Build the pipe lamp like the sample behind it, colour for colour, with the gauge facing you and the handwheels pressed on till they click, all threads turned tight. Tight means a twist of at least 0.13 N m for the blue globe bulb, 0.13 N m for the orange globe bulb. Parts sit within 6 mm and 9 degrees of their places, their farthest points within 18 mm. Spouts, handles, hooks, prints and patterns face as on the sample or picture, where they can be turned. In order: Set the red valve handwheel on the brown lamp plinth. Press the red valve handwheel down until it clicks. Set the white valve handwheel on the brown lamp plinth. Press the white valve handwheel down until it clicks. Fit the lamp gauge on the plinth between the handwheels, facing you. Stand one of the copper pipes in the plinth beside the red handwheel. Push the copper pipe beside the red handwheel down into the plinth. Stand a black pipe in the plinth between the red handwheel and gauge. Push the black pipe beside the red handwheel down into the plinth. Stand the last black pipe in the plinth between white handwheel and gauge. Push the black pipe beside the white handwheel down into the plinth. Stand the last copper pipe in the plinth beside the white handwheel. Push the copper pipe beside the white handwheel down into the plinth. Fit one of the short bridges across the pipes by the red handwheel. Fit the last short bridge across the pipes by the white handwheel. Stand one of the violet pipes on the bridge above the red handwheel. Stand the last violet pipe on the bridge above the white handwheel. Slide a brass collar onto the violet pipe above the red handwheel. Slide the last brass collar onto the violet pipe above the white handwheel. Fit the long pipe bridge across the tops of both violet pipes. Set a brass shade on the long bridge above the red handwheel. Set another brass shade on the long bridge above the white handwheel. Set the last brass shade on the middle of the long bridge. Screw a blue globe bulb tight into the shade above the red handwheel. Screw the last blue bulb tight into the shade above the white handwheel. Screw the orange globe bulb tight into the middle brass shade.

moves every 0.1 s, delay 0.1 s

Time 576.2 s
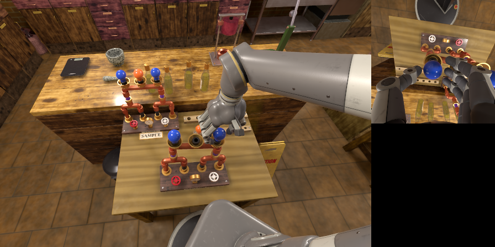C555 R530629335500600500407500463055t500460676i530537678m500538678r470537678e583528257 E532555

R501500499500448499500
R500500500500448500500e524515514
R500500500500447500500
R500500500500451500500
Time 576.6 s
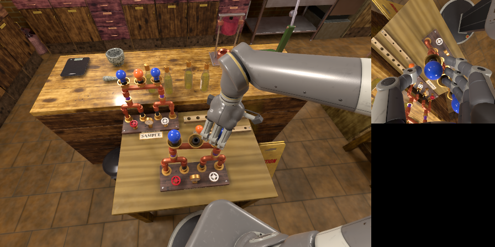C555 R530629335500600500464500407055t500460676i530537678m500538678r470537678e595536264 E532555

R500500500500470500500
hold
R500500499500499499500
hold
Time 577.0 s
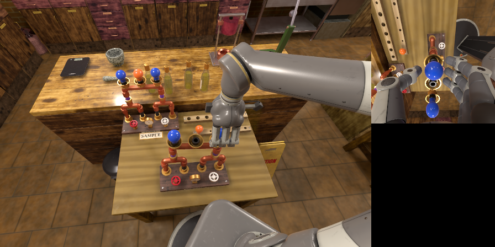C555 R530629335500600500500500400055t500460676i530537678m500538678r470537678e598538266 E532555

R500500500
Rt500504500i500497501m500496500r500497501
R499500499t500507500i500495501m500494500r500494501
R499500498499501501500t500508498i500497499m500496499r500497499
